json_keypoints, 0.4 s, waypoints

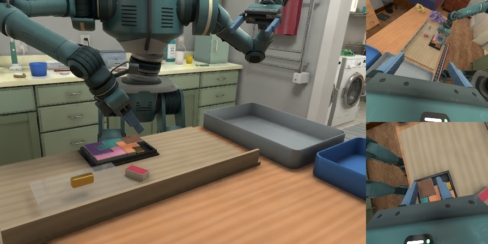R 425 -76 79, -17 55 -82, 96 29 0, 47. L 299 294 331, 50 -69 -53, -80 -60 2, 110. Base. Camera 1179 -150 355, -91 25 -33, 25 97 5
{"right": {"points": [445.0, -142.4, 176.6, 392.9, -85.8, 78.7, 456.7, -66.6, 78.5]}, "left": {"points": [239.1, 377.0, 393.9, 246.6, 255.7, 331.9, 351.0, 333.1, 329.3]}, "base": [0.0, 0.0, 0.000]}

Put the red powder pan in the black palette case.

{"right": {"points": [487.1, -147.6, 181.6, 470.7, -73.1, 84.5, 528.0, -83.8, 84.1]}, "left": {"points": [239.3, 377.0, 393.9, 246.8, 255.7, 331.8, 351.2, 333.1, 329.2]}}
